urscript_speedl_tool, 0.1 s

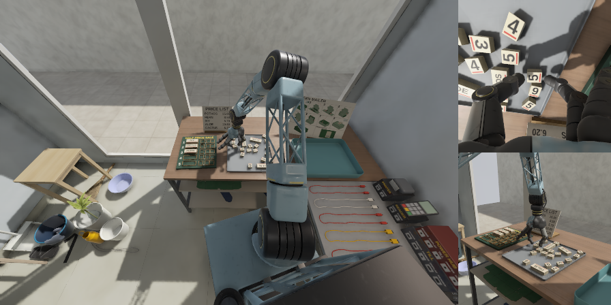R 45 867 774, -3 100 -1, -98 -3 -19, 39, tips 0 -32 176, 30 122 159, 0 30 178, -30 124 157. Camera 908, 0 78 62, 100 0 0

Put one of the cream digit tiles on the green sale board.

speedl(in_tool([0.003, 0.001, 0.017, 0.00, 0.00, 0.00]), a=5)
rq_move(198)
set_thumb([0.000, 0.000, 0.000])
set_index([0.000, -0.039, 0.028])
set_middle([0.000, -0.012, -0.010])
set_ring([0.000, -0.033, 0.027])
